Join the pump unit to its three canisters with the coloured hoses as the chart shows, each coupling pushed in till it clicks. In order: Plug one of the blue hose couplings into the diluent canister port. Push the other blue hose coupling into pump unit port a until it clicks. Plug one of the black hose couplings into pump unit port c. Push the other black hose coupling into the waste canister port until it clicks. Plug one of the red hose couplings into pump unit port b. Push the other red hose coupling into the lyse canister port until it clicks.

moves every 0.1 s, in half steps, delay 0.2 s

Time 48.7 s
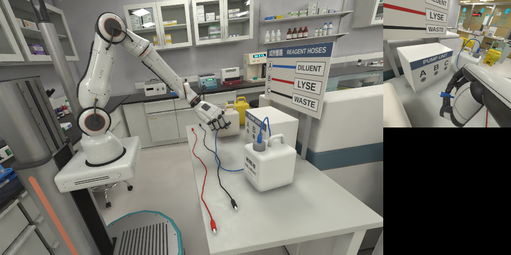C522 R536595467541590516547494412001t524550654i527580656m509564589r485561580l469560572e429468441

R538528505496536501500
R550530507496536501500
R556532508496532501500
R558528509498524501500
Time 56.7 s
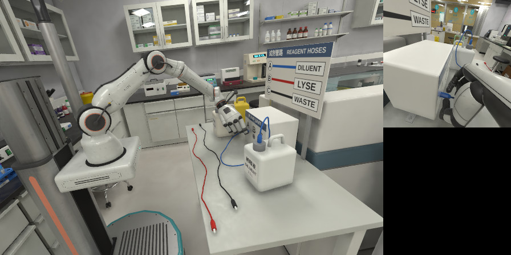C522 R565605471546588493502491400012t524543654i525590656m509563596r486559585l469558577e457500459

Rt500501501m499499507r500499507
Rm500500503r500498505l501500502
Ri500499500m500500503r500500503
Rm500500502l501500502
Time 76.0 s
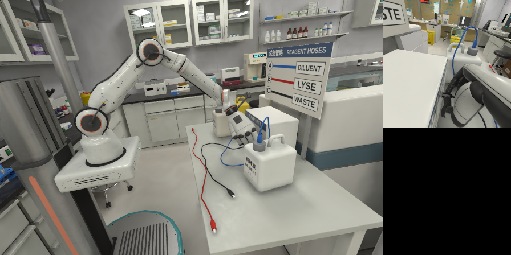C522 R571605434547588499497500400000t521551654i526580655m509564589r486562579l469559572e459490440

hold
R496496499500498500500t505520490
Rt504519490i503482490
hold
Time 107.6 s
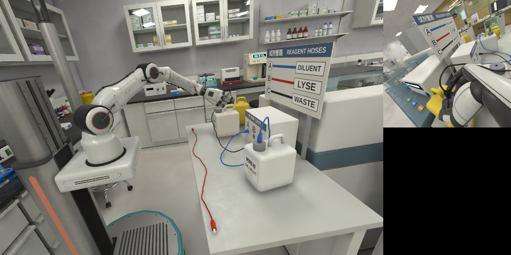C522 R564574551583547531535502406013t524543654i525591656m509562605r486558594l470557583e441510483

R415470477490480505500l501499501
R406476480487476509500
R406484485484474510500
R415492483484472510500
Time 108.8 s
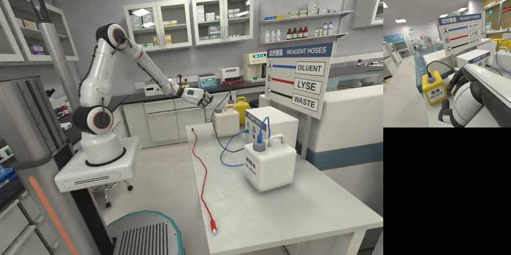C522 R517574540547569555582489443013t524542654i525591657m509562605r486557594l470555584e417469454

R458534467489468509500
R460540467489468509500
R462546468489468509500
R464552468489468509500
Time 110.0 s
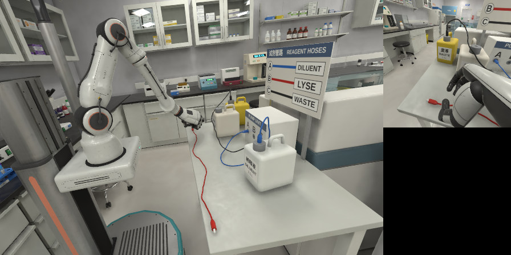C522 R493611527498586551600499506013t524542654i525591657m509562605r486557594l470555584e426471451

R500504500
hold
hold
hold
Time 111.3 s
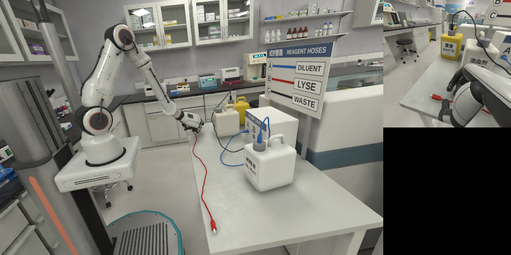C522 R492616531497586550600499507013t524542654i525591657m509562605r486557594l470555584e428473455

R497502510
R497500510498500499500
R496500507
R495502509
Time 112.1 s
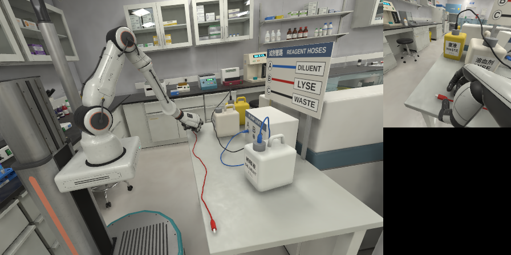C522 R491617535497587549600499507013t524542654i525591657m509562605r486557594l470555584e428475458

R499508504
R499508504
R499506504
R499506504
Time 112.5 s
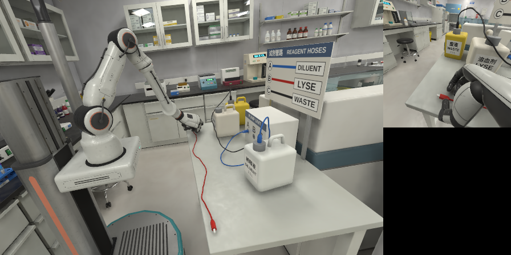C522 R491620537497587549600499507013t524542654i525591657m509562605r486557594l470555584e429477460

R498506501
R498506499
R499504498
R499504498
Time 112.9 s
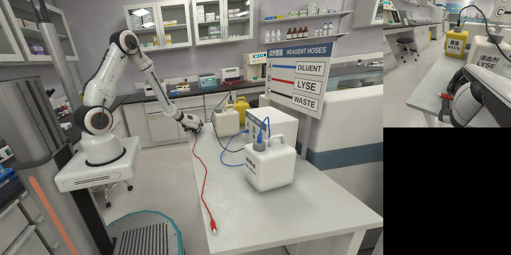C522 R491621538497587550600499507013t524542654i525591657m509562605r486557594l470555584e430478461

R499506498
R501506498
R499498498
hold
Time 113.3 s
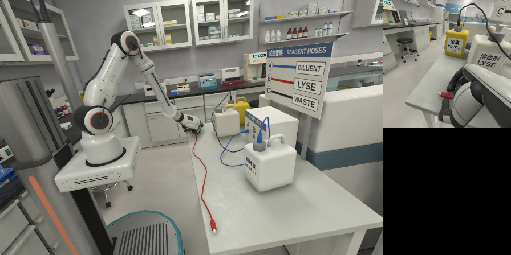C522 R491622538497587550600499507013t525542654i525590656m509562605r486557594l470555584e430479462

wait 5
Rt500503500i500497500
Rt500505500i500495500
hold
Rt500503500i501495500
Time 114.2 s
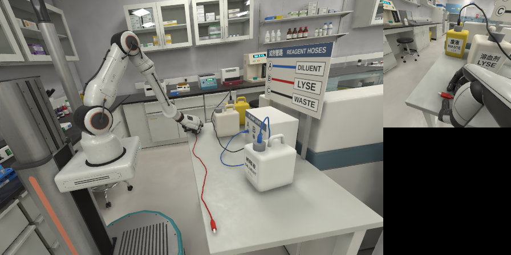C522 R491622537497587550600499507011t524543654i525590656m509562605r486557594l470555584e430478461

Rt500502500i501495500
Ri501495500
Rt500503500i500495500
Rt500499500i499500500
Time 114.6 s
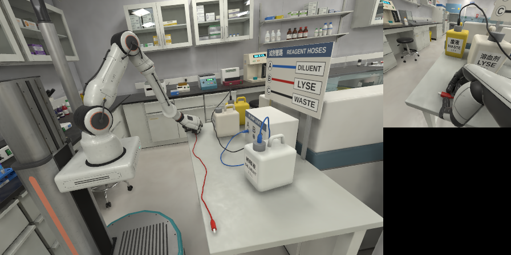C522 R491622537497587550600499507003t525548654i526583657m509562605r486557594l470555584e430478461

Rt500501499i500498499m500500499r500500499l500500499
R501500498t500502499m500499495r500500496l500500496
R501498498t500504499i501496498l501500496
R499490498m500500495r500500496l501501496
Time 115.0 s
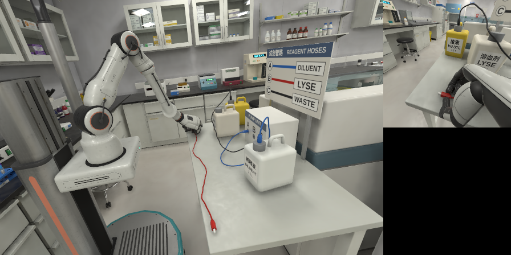C522 R491622537497587550600499507002t525548654i526581656m509562602r486557591l470556582e430478462

R499484498m500500495r500500496l501501496
R498480499r500500496
R500478500t500502499i500498499m500500496r500501497l500501497
Rm500501498r500502498l500501499
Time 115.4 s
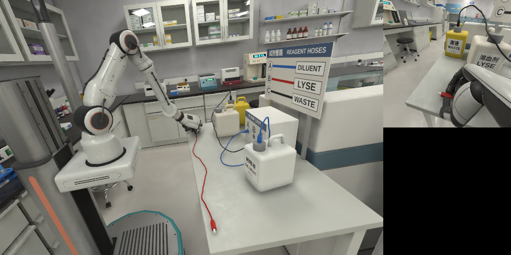C522 R491620537497587550600499507001t524549654i526581656m509561597r486557587l470556578e429477460

R499494498m500501500
Rr499501500l500500501
hold
R502496501t501503499i501497499
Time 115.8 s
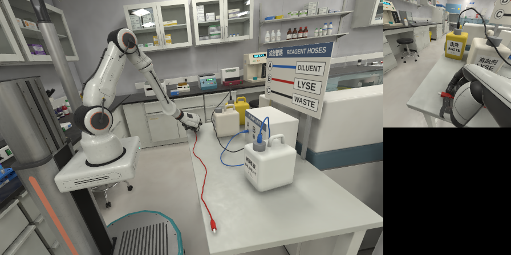C522 R491618537497587550600499507002t524549654i526581656m509562596r486558585l470557577e428476459

R512486516t501505498i501495498m500500499r500501499l501500499
R525472537t501507498i501493498m500501497r500501497l501501497
R539456558t501507497i501493497m500500496r500501496
R546448568m500500496r500501496l500501497
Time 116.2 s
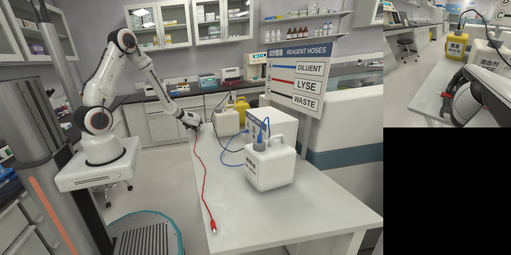C522 R495614543497587550600499507001t524549654i526581657m509563594r486559584l469558576e428476459

R544448569t501508497i501492496m500501497r500501497l500501498
R537452563500502500500t502510496i502491495m500501497r500502498
R533456556t502511495i502489494
R529460550t502513494i503488493r499501499l500500499
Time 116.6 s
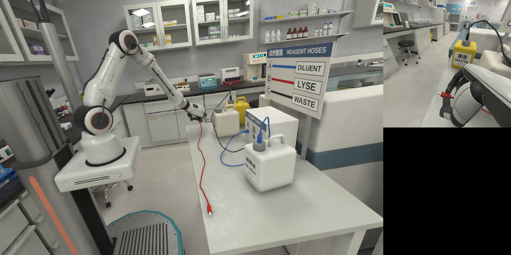C522 R504605556497587549600500506001t524550654i526580657m509564590r486560580l469559573e429478462

R526464547t502514494i503487493
R523462549502502499500
R522462551t502514494i502486493
R523460555
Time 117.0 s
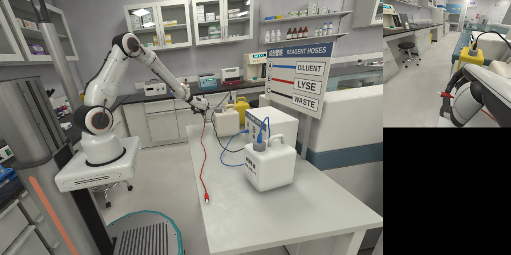C522 R510597568497587550600500506000t525550654i528580656m509564589r485561580l468559572e430480465

R523454561501502498500
R518448566500506500500
R507438573500510500500
R490434560500514500500
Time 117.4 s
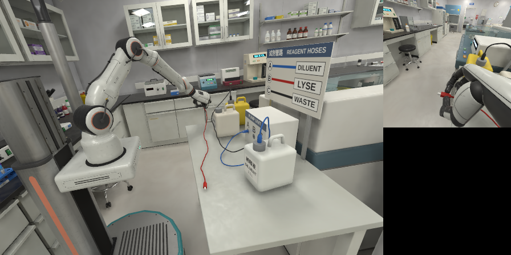C522 R515589581498587550600501503000t525550654i529580657m509564589r485561580l468559572e431485470

R465442506500522500500
R450452450502530501500
R455464413502530501500
R468478397499526502500
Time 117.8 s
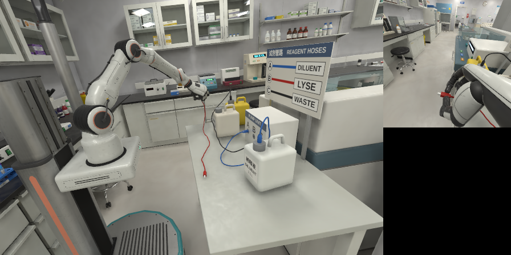C522 R509576584505587550599501487000t525550654i529580657m509564589r485561580l468559572e425482470

R480488392499524504500
R490490388497524503500
R496490386497524503500
R502492388496524505500
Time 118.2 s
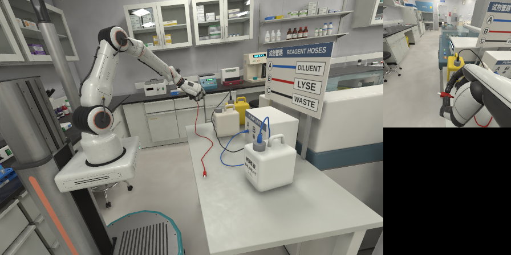C522 R505572561514586549595503468000t525550654i529580657m509564589r485561580l468559572e417471457

R507494387496524505500
R510494388497526503500
R512496389497526503500
R517498386497524503500t503514493
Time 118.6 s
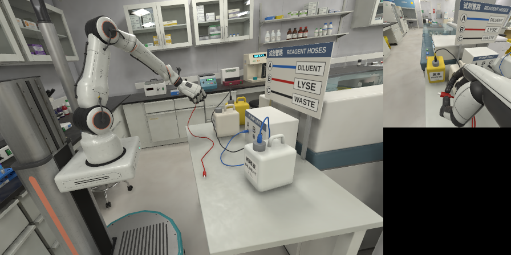C522 R507571535522587545586505449000t525550654i529580657m509564589r485561580l468559572e413465446

R521500389497524503500
R524500390499526504500
R526504391499526504500
R529506390498526501500
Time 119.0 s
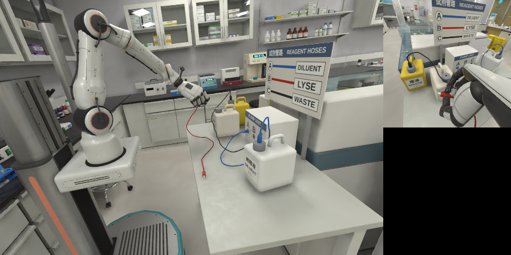C522 R511570514527587541577507436000t525550654i529580657m509564589r485561580l468559572e410461437

R530508392498526501500
R530510392497526503500
R534514393497526503500
R535518396498526501500
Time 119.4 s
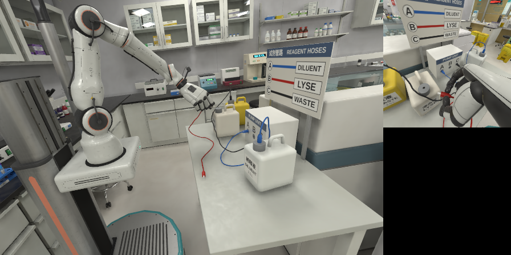C522 R518572491532588536564508423000t525550654i529580657m509564589r485561580l468559572e409460431

R537522398498526501500
R539526399498528501500
R542532402499528502500
R543538404499528502500
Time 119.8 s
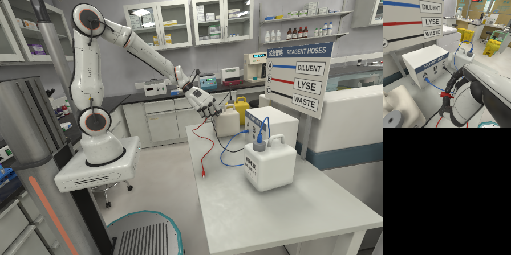C522 R527578466537589528546509411000t525550654i529580657m509564589r485561580l468559572e413461430

R546544409498528501500
R552552417498528501500t503515493
R556560431498528501500
R560568451498526501500
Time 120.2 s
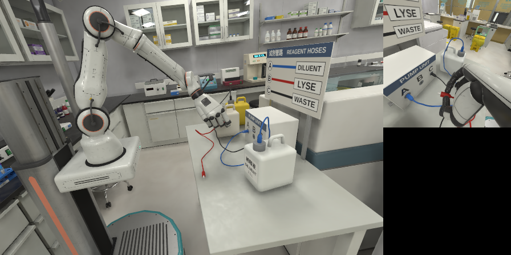C522 R537586450539589521529510405000t526550654i529580657m509564589r485561580l468559572e424464432

R568574481498524499500
R568568510498518499500
R558550530498512499500
R544530536
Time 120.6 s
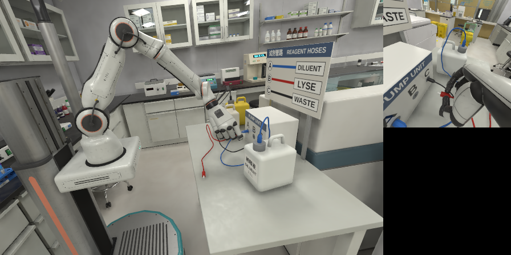C522 R551601445541590514513509401000t526550654i529580657m509564589r485561580l468559572e444476438

R528516531
R518508524501500498500
hold
R501500502
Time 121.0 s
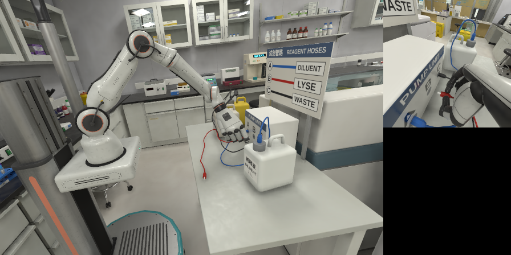C522 R559606452541590512510509401000t526550654i529580657m509564589r485561580l468559572e451483443

hold
hold
hold
R505496497500506500500
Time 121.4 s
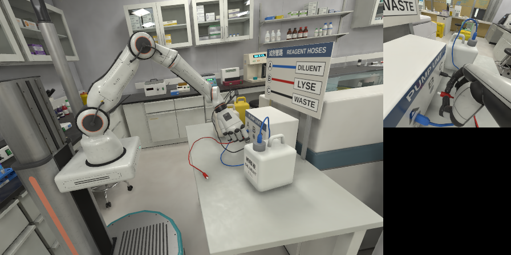C522 R559606452542590512510509401000t526550654i529580657m509564589r485561580l468559572e451484444

R509494498501512502500t503514494i500486492
R509496498501510504500
R506496500499506502500
R502496499
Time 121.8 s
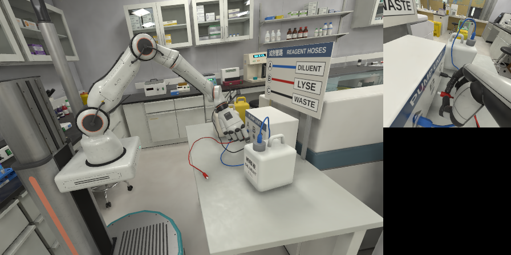C522 R561606452541591510504509401000t527550654i526580656m509564589r485561580l468559572e453486444

hold
R499498498500500500500
hold
hold
hold
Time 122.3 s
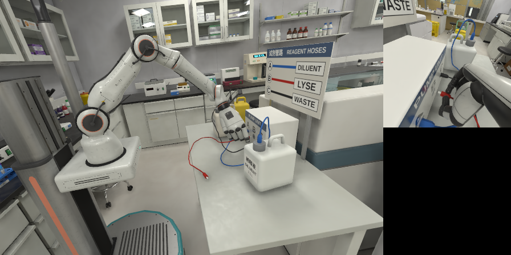C522 R561606452541591509503509400000t527550654i526580656m509564589r485561580l468559572e453486445

hold
R499498498501492496500
R499498498502486494500
R497498497500486494500
R499498498500488494500
R498498499501490496500
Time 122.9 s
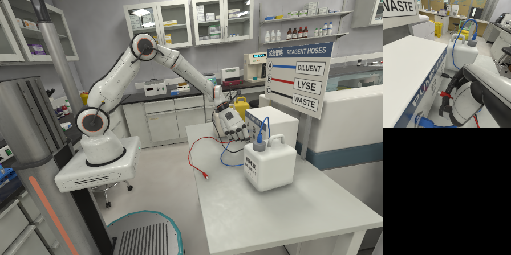C522 R561606452542590512510509401000t527550654i526580656m509564589r485561580l468559572e452484443

R497498497501494498500
R499498498501498498500
R498498499
hold
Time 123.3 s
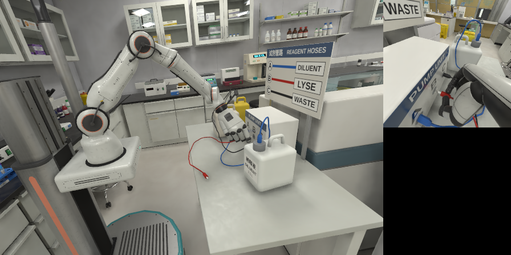C522 R561606452544589515516509402000t527550654i526580656m509564589r485561580l468559572e451483442

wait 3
Rt501514494
R502498499
R507498498
R507498498
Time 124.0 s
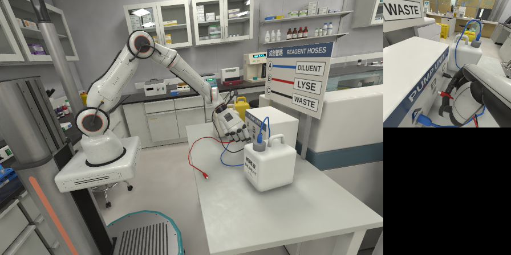C522 R562606452544589515516509402000t527550654i526580656m509564589r485561580l468559572e451483443

R506498500
R508496500
R508498500
R507498498
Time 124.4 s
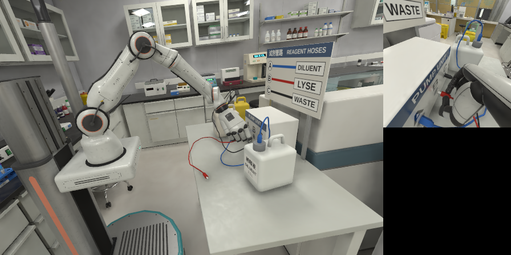C522 R563605453544589515516509402000t527550654i526580656m509564589r485561580l468559572e452484443

R507498498
R506496500
R504498499
R506498500
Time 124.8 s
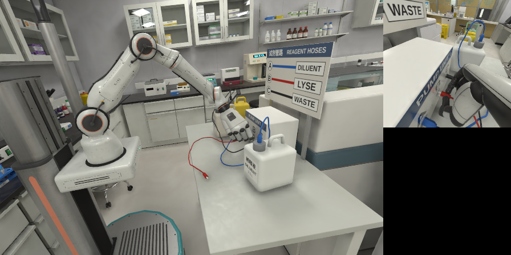C522 R565605453544589515516509402000t526550654i526580656m509564589r485561580l468559572e453485443

R508498500
R508498500
R508498500
hold
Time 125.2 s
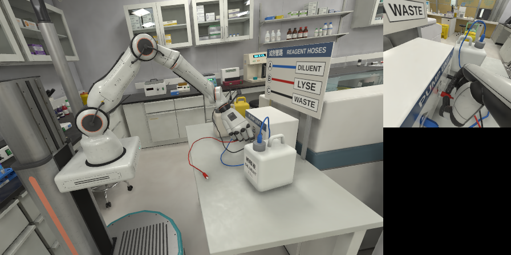C522 R566605453544589515516509402000t526551654i526580656m509564589r485561580l468559572e453486443

R498498499
Rt501514494
hold
hold
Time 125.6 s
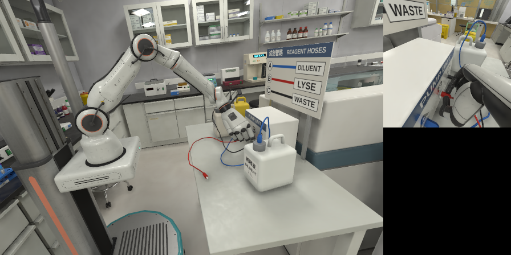C522 R566605453544588515516509402000t526550654i526580656m509564589r485561580l468559572e453485443

hold
hold
Rt501517492i503483490
R506496502500504500500t502519491i504481489
R510496503500510500500
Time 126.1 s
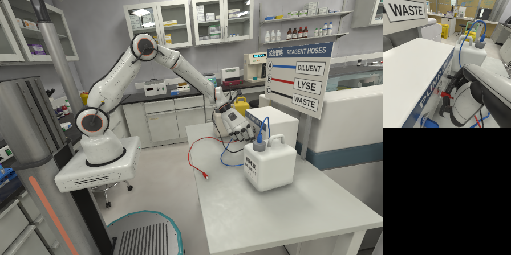C522 R566605453544589515515509402000t525551654i526580656m509564589r485561580l468559572e453485443

R511496503500510500500
R513498504500510500500
R514496502500508500500
R514498502502506501500
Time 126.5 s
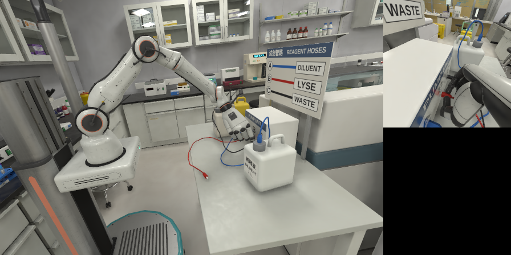C522 R567605453545589512508509401000t523551654i526580656m509564589r485561580l468559572e455488444

hold
R510498501
R513496500500500500500
R515498500
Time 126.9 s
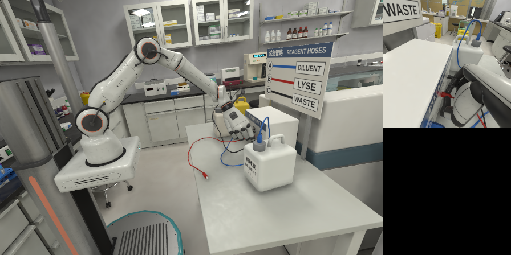C522 R568605453545589511505509401000t523551654i526580656m509564589r485561580l468559572e456489445

R515498500
R515498500
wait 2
R501500498
R502498499500498500500
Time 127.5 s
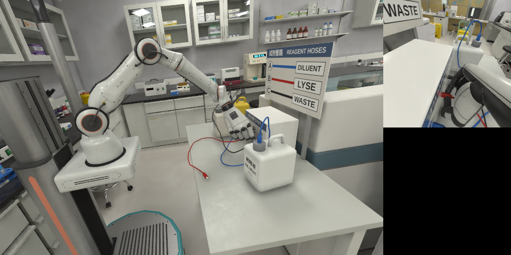C522 R569605453545589510505509401000t522551654i526580656m509564589r485561580l468559572e456489445

R505498497499496502500
R503498497500496500500
R501498498502496501500
R499498498
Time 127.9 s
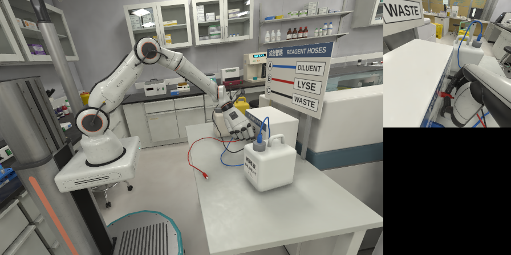C522 R568605453545589511507509401000t523551654i526580656m509564589r485561580l468559572e456489445

R497498497500498500500
R494498498
R494498498500498500500t503519490
hold
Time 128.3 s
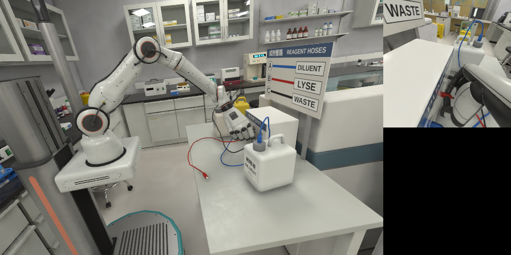C522 R568605453545589512509509401000t524551654i526580656m509564589r485561580l468559572e455488444

hold
Rt502514494i503486493
Rt501504498i501496498
Rt500499500i499500500
Rt500498500i499501500
Rt500498500i500502500
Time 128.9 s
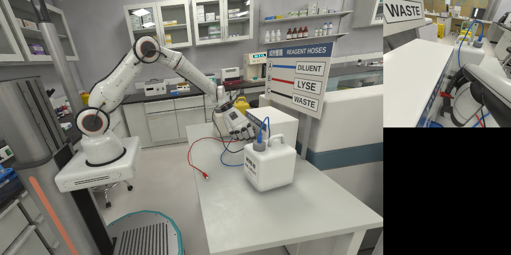C522 R568605453545589512509509401000t524550654i526580657m509564589r485561580l468559572e455488444

Rt500498499i500502499
Rt500494500i499508499m500499503r500499502l500499502
Rt500494500m500499508l501498505
Rt500496500i499506500m500497510r500497509l502496506
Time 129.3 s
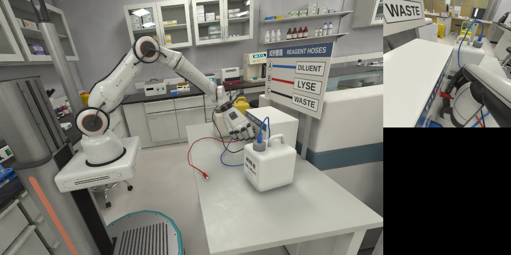C522 R568605453544589512509509401005t524547654i526583656m509564589r485561580l468559572e455487444

Rt501500500m499499510r500498506l502498507
Rm499500508l501500505
Rr500500503l501500505
Rr500500503l500500503
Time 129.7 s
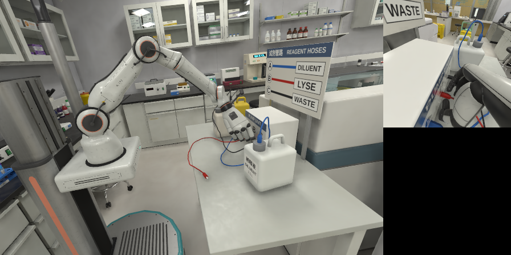C522 R568605453545589512509509401011t524543654i525590656m509561602r486558587l469556580e455487444

Rm500501502
Rr500500503l501500502
Rr500500503
Rm500500501l501500501
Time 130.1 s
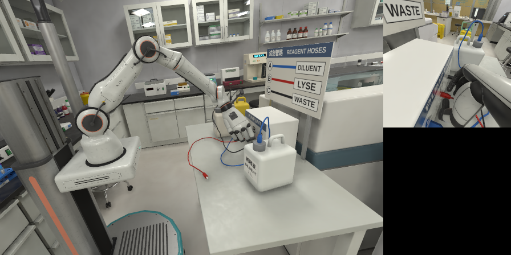C522 R568605453545589512509509401011t525544654i525591656m509562605r486558591l469556584e455487444

Rr500499502
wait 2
R489474497498494501500t500499500i500501500
R479448494493486502500
R468432488488478505500
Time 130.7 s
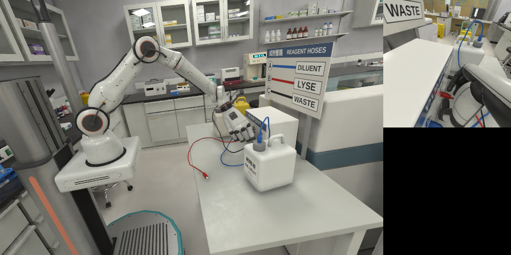C522 R567605453544589512510509401011t525544654i525591656m509562605r486557594l470556585e454486444

R461436482483472509500
R460448480480470511500
R462460480481470509500
R462474480481470509500
